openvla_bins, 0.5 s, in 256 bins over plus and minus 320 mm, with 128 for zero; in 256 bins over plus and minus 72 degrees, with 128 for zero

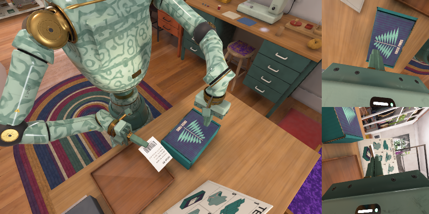R -61 144 653, 87 42 -25, 4 -57 -82, 0. L 177 59 659, 2 72 70, -75 -45 48, 0. Base. Camera 746, 0 -61 -79

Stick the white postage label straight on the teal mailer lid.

178 104 148 127 126 123 0 128 128 128 128 128 128 1 128 128 128
